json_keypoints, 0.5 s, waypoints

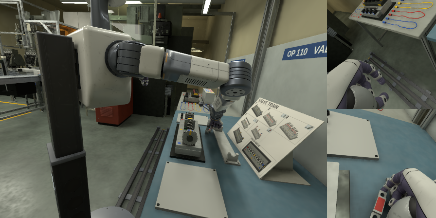R 645 -204 884, -3 26 -97, 99 14 0, 36, tips 15 12 124, 15 83 125, 7 43 73, -10 40 65, -21 39 59. L 545 420 1103, 0 0 -100, -95 -30 0, 0, tips 16 -48 121, 21 -80 125, 6 -43 74, -10 -40 66, -22 -39 59. Base. Camera -187 -659 1270, 65 71 -28, 75 -66 7
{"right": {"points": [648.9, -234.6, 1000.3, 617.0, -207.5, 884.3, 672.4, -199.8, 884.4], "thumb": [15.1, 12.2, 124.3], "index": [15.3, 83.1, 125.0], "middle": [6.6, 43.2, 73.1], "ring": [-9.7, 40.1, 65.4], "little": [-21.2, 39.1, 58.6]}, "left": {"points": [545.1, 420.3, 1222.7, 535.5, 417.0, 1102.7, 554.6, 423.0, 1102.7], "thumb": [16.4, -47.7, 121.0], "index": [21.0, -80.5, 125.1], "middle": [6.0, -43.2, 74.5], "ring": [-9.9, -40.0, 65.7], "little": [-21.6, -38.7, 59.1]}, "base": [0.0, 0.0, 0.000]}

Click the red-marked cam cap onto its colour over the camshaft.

{"right": {"points": [633.8, -220.3, 1085.5, 620.1, -186.0, 969.6, 658.9, -193.0, 969.6], "thumb": [16.2, 37.0, 120.2], "index": [17.2, 58.0, 121.5], "middle": [6.6, 43.2, 67.9], "ring": [-9.6, 40.0, 60.2], "little": [-20.7, 39.0, 53.9]}, "left": {"points": [545.0, 420.1, 1222.8, 535.5, 416.8, 1102.8, 554.6, 422.8, 1102.8], "thumb": [16.5, -47.5, 121.1], "middle": [6.0, -43.2, 74.6], "ring": [-9.9, -40.0, 65.8], "little": [-21.4, -38.7, 59.1]}, "base": [0.1, 0.0, 0.000]}
